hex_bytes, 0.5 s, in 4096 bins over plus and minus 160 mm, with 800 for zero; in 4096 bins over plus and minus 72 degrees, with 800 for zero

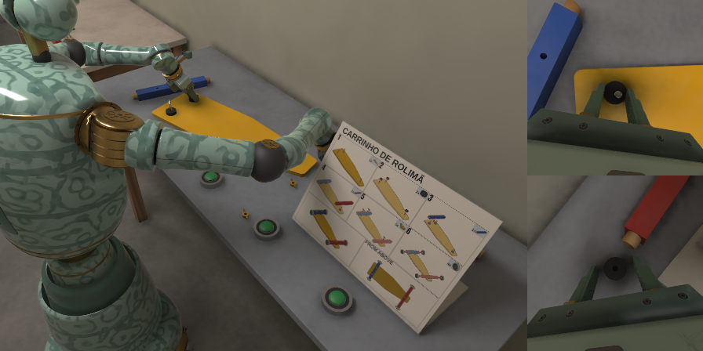R 261 831 937, 56 83 -2, -3 0 -100, 60. L -260 816 1345, 37 89 28, 61 0 -79, 35. Base. Camera 1648, 0 67 74, 100 -1 0

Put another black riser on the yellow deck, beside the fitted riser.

8018087FE800800800D117FC809809800800800746800800800
